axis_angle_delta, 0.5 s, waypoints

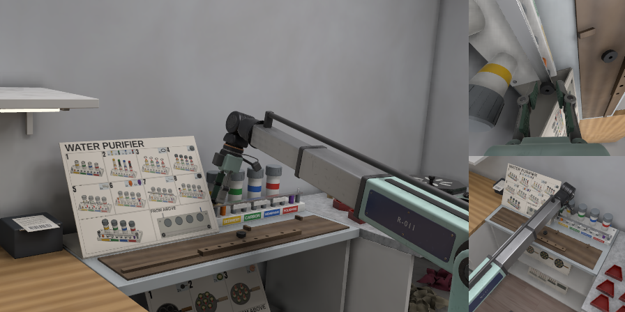R 917 -50 91, 8 26 -96, -96 28 0, 34. Base. Camera -327 943 495, 75 -63 -17, -64 -77 6

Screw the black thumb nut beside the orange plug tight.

position: 0.8 0.2 0.0; rotation: 0.00 0.01 1.00 66.1
base: 0.0 0.0 0.0
